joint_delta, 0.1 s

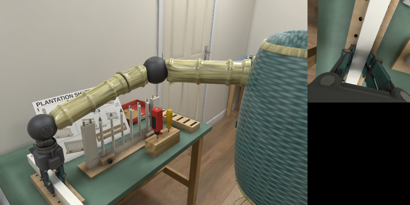R joints 90 -11 74 65 96 75 86, 729 357 55, 1 0 -100, -18 -98 0, 28. Torso joints 628. Base. Camera 113 673 623, 48 -78 -39, -85 -53 0

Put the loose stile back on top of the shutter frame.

R510503506507505507502472 B500500500
